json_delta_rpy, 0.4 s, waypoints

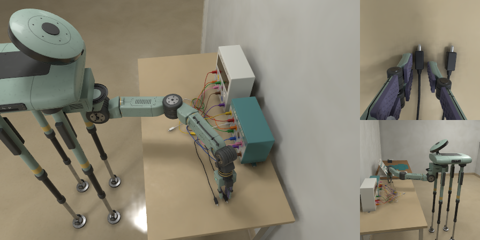R 771 -425 23, 5 -24 -97, -98 -17 0, 23. Base. Camera 493 -907 1175, 9 63 -77, 99 -14 0

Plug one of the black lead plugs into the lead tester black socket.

{"arm": {"position": {"x": 0.0, "y": 0.2, "z": -1.2}, "rotation": {"roll": 0.3, "pitch": 0.1, "yaw": 0.5}, "grip": 0.00}, "base": {"forward": -0.1, "left": 0.0, "turn_left": 0.0}}
